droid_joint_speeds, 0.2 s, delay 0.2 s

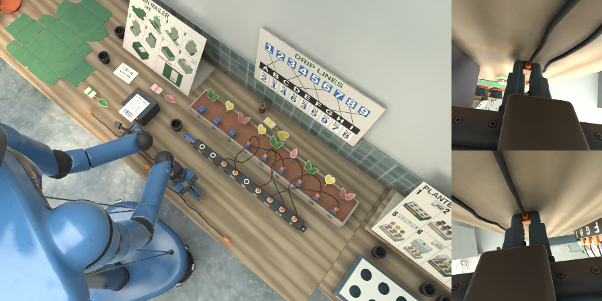R joints -30 5 67 -38 -97 -56, 393 -190 19, -1 -71 -71, 100 -1 0, 11. L joints -22 3 70 -41 -93 -63, 402 243 20, 0 71 -70, -100 0 0, 11. Torso joints 802. Base. Camera 184 -508 1510, 27 23 -94, 64 -77 0

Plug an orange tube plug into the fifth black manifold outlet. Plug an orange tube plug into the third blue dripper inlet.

[0.00, 0.00, 0.00, 0.00, 0.00, 0.00, 1.00, 0.00, 0.00, 0.00, 0.00, 0.00, 0.00, 1.00, 0.000, 0.000, 0.000, 0.00]
